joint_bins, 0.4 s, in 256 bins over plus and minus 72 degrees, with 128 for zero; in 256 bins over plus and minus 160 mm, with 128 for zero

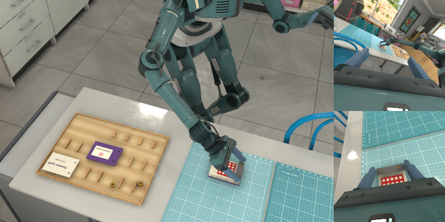R joints 64 61 -84 63 -51 32 -58, 617 -422 49, 65 38 -66, 51 -86 0, 79. L joints 24 20 11 106 -80 88 -27, 464 168 287, 23 -97 -7, -92 -24 32, 110. Torso joints 340. Base. Camera 1007 -1080 1136, -52 43 -74, 63 77 0

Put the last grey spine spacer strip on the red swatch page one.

127 128 128 128 128 128 127 167 128 128 128 128 128 128 128 255 128 128 128 128
